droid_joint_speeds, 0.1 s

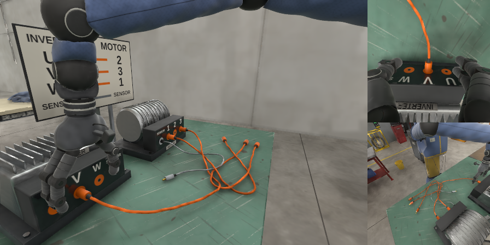R joints 109 1 -112 85 -68 17 67, 791 190 114, 7 3 -100, -30 95 1, 126, tips 0 -75 176, 15 73 178, -15 73 178. Torso joints 617. Base. Camera 360 299 389, 67 -68 -30, -71 -70 1

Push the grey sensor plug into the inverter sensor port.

[0.10, 0.35, 0.15, 0.78, 0.25, -0.69, 0.37, 0.28, 0.000, 0.023, -0.002, 0.000, -0.037, 0.000, 0.000, -0.049, -0.003, 0.000, 0.000, 0.000, 0.00]
